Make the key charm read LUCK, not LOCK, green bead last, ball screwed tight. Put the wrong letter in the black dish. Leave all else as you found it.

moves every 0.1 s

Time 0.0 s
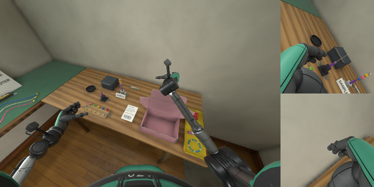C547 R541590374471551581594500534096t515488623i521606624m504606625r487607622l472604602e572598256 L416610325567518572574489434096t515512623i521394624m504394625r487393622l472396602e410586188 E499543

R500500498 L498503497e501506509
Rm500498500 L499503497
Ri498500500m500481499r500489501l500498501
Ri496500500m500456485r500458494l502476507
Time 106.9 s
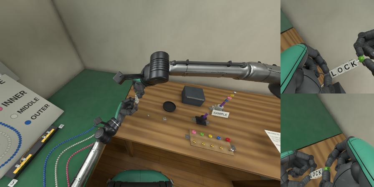C546 R496580327493600499465499594001t518534606i519556609m507544566r490541559l479540553e593530289 L497596327595481526526500404000t518463606i519444609m507456567r490458560l478459554e437604210 E500538

R501495500
R503486500m500501498r500501499l500501499
R511485503
R525494508500501499500e519494487
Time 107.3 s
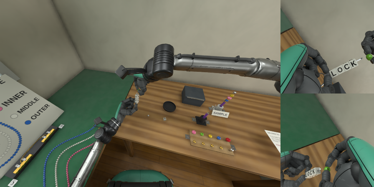C546 R500576328493600499466499594002t518534606i519556609m507545564r490542558l478541552e595529288 L497596327595481526526500404000t518463606i519444609m507456567r490458560l478459554e437604210 E500538

R532513511
R528535512500502498500
R522552511500503497500
R519556512500503497500
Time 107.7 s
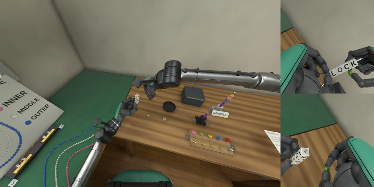C546 R511592333496600499469500595002t518534607i519556609m507545564r490542558l478541552e602534283 L497596327595481526526500404000t518463606i519444609m507456567r490458560l478459554e437604210 E500538

R517557511501503498500e503521496
R517557510501503498500e501520497
R515555508501503498500e498521499
R510554506501502498500e495523500
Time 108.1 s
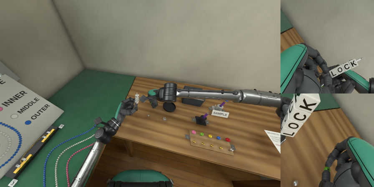C546 R518615337499600499472500596002t518534606i519556609m507545564r490542558l478541552e602543282 L497596327595481526526500404000t518463606i519444609m507456567r490458560l478459554e437604210 E500538

R505546504501502499500e493521501
R502535502e494516501
R501524500
R500514499
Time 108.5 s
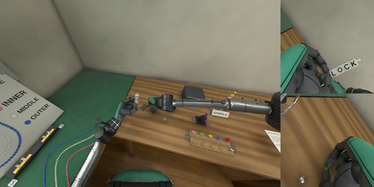C546 R519629337500600500474500596002t518534606i519556609m507545564r490542558l478541552e600550282 L497596327595481526526500404000t518463606i519444609m507456567r490458560l478459554e436604210 E500538

R499507500
hold
R500500500
hold
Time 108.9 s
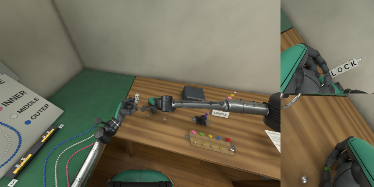C546 R519630337500600500474500596001t518534606i519556609m507545564r490542558l478541552e599551283 L497596327595481526526500404000t518463606i519444609m507456567r490458560l478459554e436604210 E500538

hold
hold
R500500500
R500501500
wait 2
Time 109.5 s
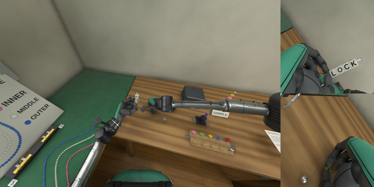C546 R519630337500600500474500596001t518534606i519556608m507545564r490542558l478541552e599551283 L497596327595481526526500404000t518463606i519444609m507456567r490458560l478459554e436604210 E500538

hold
Rt500502499i500497499
Rt500500501i500499500
Rt500499500i500501500
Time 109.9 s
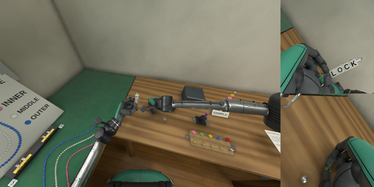C546 R519630337500600500474500596002t518534607i518556609m507545564r490542558l478541552e599551283 L497596327595481526526500404000t518463606i519444609m507456567r490458560l478459554e437604210 E500538

Rt500498500i500502500
R500501500t500497501i500503500
Rt500496501i500503500
Rt500492500i499510499m500499504r500500502l500499502
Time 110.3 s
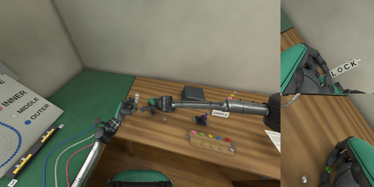C546 R519630337500600500474500597007t518530607i519560608m507545564r490542558l478541552e599551282 L497596327595481526526500404000t518463606i519444609m507456567r490458560l478459554e436604210 E500538

Rt500495500m500499507r500500504l501498503
Rt500498499m500499507r500499503l501497503
Rm500500505l501499504
R500493500m500500503r500500502
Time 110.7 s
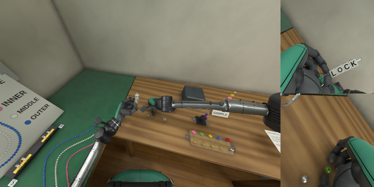C546 R519630337500600500474500596015t518526606i518568608m507544572r490541561l479538557e599551282 L497596327595481526526500404000t518463606i519444609m507456567r490458560l478459554e436604210 E500538

R500482499r500500502l500501503
R499469499500499500500m500500501l500500502
R497458498r500500502e506479500
R493449496499498501500l500500501e506476500
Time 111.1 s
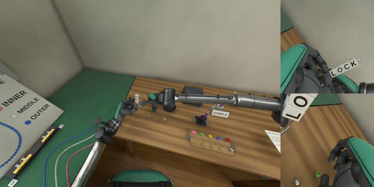C546 R518616337499600500473500596015t518526606i518568608m507544574r490541564l479539559e601546282 L497596327595481526526500404000t518463606i519444609m507456567r490458560l478459554e437604210 E500538

R489446493499498502500r500500502e505476500
R486446491499497503500m500500501e503478501
R484445490499497503500r500499501e500478502
R483446490499497503500e498479503
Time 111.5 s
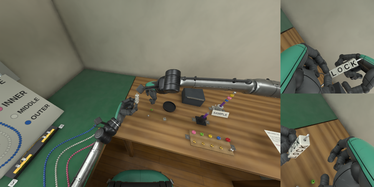C546 R512593333495600499469499595014t518526606i518568608m507543574r490540566l479539560e603537282 L497596327595481526526500404000t518463606i519444609m507456567r490458560l478459554e437604210 E500538

R483445490499497502500e496479504
R478454488499497502500e490482508
R468467487499498502500e481485514
R468489489499498501500
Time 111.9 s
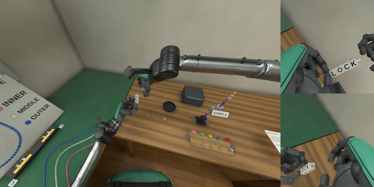C546 R501577328492600498466499594014t518526606i518568608m507543575r490540566l479539560e598529286 L497596327595481526526500404000t518463606i519444609m507456567r490458560l478459554e437604210 E500538

R478510494
R490523498
R497521499500500501500
R499513499
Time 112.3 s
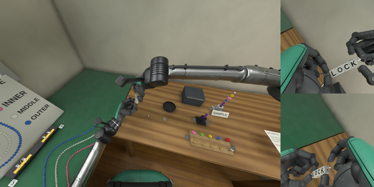C546 R497584327492600497465500594014t518526606i518568608m507544575r490540566l479539560e594532289 L497596327595481526526500404000t518463606i519444609m507456567r490458560l478459554e437604210 E500538

R500505500
hold
R500500500
hold
Rt500505500i500495500
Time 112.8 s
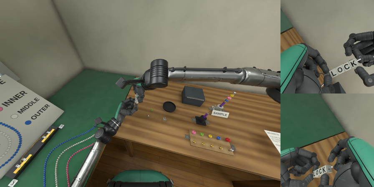C546 R497585327492600498465499594014t518526606i518568608m507543575r490540566l479539560e594533289 L497596327595481526526500404000t518463606i519444609m507456567r490458560l478459554e437604210 E500538

hold
Ri500495500
Ri501495500
Rt500501500i501495500
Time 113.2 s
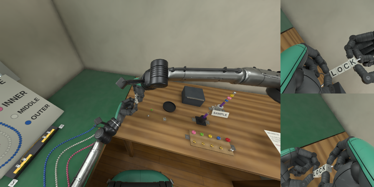C546 R497585327492600498465499594006t518531606i518561608m507543575r490540566l479539560e594533289 L497596327595481526526500404000t518463606i519444609m507456567r490458560l478459554e437604210 E500538

Rt500502500i501495500
Rt500503500i500495500
Rt500500499i500499499
Rt500502498i500497498m500500498r500501499l500500498
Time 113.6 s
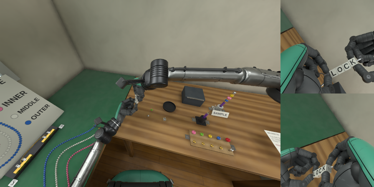C546 R497585327492600498465499594004t518531606i518558608m507543574r490540566l479539560e594533289 L497596327595481526526500404000t518463606i519444609m507456567r490458560l478459554e437604210 E500538

Rt500503498m500500497r500500497l501500497
R501495500i501496499m500500497
R501488500t500503499i501495498m500500497r500500497l501501497
R501482500m500500497r500500497
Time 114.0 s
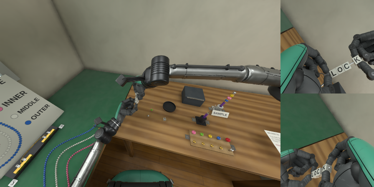C546 R497582327492600498465499594003t518533606i518558608m507544570r491540562l479540556e594532289 L497596327595481526526500404000t518463606i519444609m507456567r490458560l478459554e437604210 E500538

R502480500m500500497l500500498
R508481502m500500497r500500497l500500498
R518484505e514491490
R527499504500501499500m500500497r499501498l500501498e520497486
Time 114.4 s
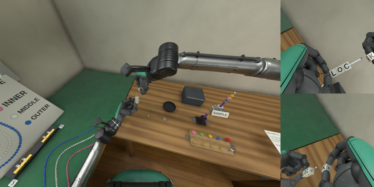C546 R502575328492600498465499594003t518533606i518558608m507544567r491540559l479540553e597529287 L497596327595481526526500404000t518463606i519444609m507456567r490458560l478459554e437604210 E500538

R530521499500502498500e522507484
R528540494500503498500e519516485
R524547491501503498500m500501499r500501499l500501499e516518486
R522550489501503497500
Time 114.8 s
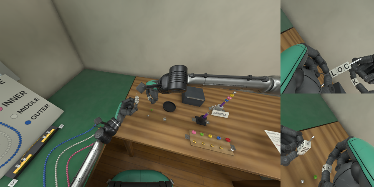C546 R513591326495600499469500595003t518533606i518558608m507544565r490541558l478541552e605533280 L497596327595481526526500404000t518463606i519444609m507456567r490458560l478459554e437604210 E500538

R520550489501503497500
R520551489500503497500
R518551490500502497500
R515549492501502498500e503518493
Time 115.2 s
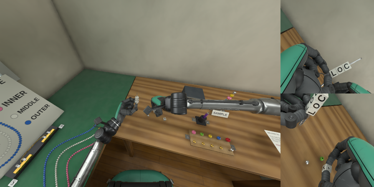C546 R521613321499600499472501596003t518533606i518558608m507545565r490542557l478541552e609543276 L497596327595481526526500404000t518463606i519444609m507456567r490458560l478459554e437604210 E500538

R509546495501502499500e498517497
R505539497e495516500
R501529499
R500520499500500499500
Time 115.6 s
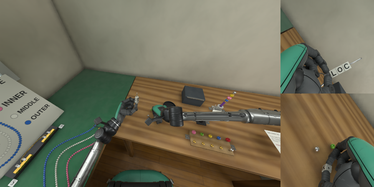C546 R523628320500600500473500596003t518533606i518558608m507545565r490542557l478541552e608549275 L497596327595481526526500404000t518463606i519444609m507456567r490458560l478459554e437604210 E500538

R500511500
R500506500
R500502500
hold
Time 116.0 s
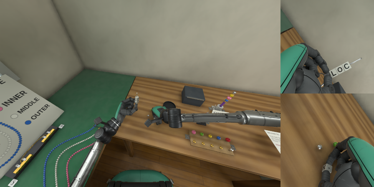C546 R523630321500600500473500596003t518533606i518558608m507545565r490542557l478541552e607551276 L497596327595481526526500404000t518463606i519444609m507456567r490458560l478459554e437604210 E500538

hold
Rt499501500i500497499
Rt500501500i500499500
Rt500499500i500501500
Rt500498501i500502500
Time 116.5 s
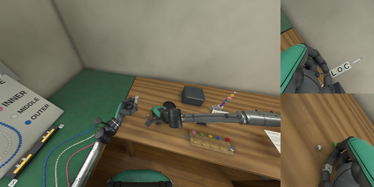C546 R523630320500600500474500596004t518533606i518559608m507545565r490542557l478541552e607551275 L497596327595481526526500404000t518463606i519444609m507456567r490458560l478459554e437604210 E500538

Rt500497501i500502500
Rt500497500i500503500
Rt499494500i499507499m500499504r500500502l500499502
Rt499496500m500500506r500500504l500499503
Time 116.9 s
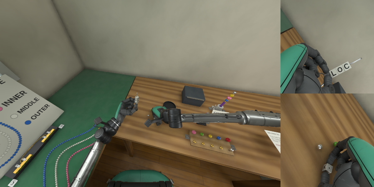C546 R523630320500600500474500596010t518528607i518563608m507544565r490542558l478541552e607551275 L497596327595481526526500404000t518463606i519444609m507456567r490458560l478459554e437604210 E500538

Rt499498500m500499507r500499503l500499503
Rm500500505r500500502l501498503
R500493500m499500503r500500502l501498503
R500481500m499500502r500500502l501499503
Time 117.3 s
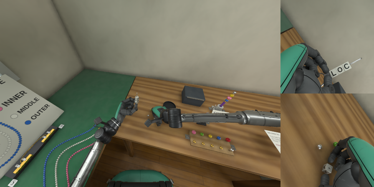C546 R523629320500600500473500596014t517526607i517567607m506544573r490541562l479539556e607550275 L497596327595481526526500404000t518463606i519444609m507456567r490458560l478459554e437604210 E500538

R498467500500500501500r500500502
R495455502500499501500m500500501r500500502e506479500
R490447505500498502500r500500502l500500501e502475504
R484444509499498502500l500500501e497476508
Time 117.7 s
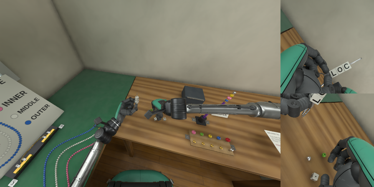C546 R521612322498600500472499596014t517526607i517567607m506544574r490541564l479539558e609543275 L497596327595481526526500404000t518463606i519444609m507456567r490458560l478459554e437604210 E500538

R480445511498497503500r500499501e493478511
R478445512498497503500r500499501e489478513
R478446512499497503500e488479513
R476444512499497504500e485478513
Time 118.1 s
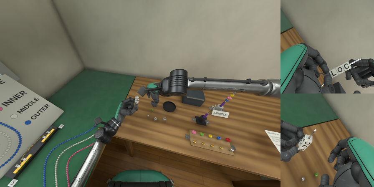C546 R512589326494600498469500595014t517526607i517568607m506544574r490540566l479539559e605533280 L497596327595481526526500404000t518463606i519444609m507456567r490458560l478459554e437604210 E500538

R471457507499497503500e481483516
R463477500499498502500e472491521
R466503496e474501519
R480521497e484509511
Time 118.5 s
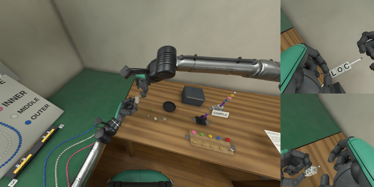C546 R499578327491600496466500594014t517526607i517568607m506544574r490540566l479539559e596529288 L497596327595481526526500404000t518463606i519444609m507456567r490458560l478459554e437604210 E500538

R493529498e495513504
R499524498e499511501
R499514499501500501500
hold
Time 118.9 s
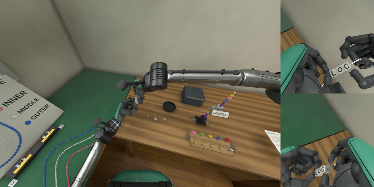C546 R497588327491600497466500594014t517526607i517568607m506544574r490540566l479539559e594534289 L497596327595481526526500404000t518463606i519444609m507456567r490458560l478459554e437604210 E500538

hold
hold
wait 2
Rt500503499i500498500
Rt501505499i501495500
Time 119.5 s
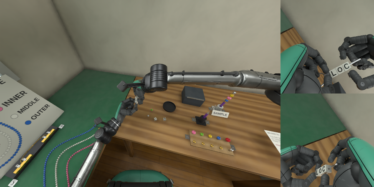C546 R496588327491600497466500594013t517527607i517567607m506544574r490540566l479539559e594534289 L497596327595481526526500404000t518463606i519444609m507456567r490458560l478459554e437604210 E500538

hold
Rt500503500i500495500
Ri500495500
Rt500501500i500495500
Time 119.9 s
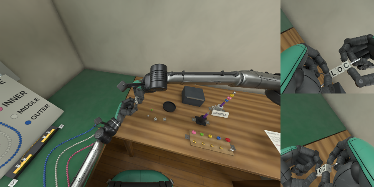C546 R496588327491600497466500594006t517532606i518561608m506544574r490540566l479539559e594534289 L497596327595481526526500404000t518463606i519444609m507456567r490458560l478459554e437604210 E500538

Rt500502500i501495500
Rt500499500i500499500
Rt500502499i500498499m500500499r500500499l500501499 Lt501498499i500503498
Rt500503498i500497498m500500497r500500497l501500498
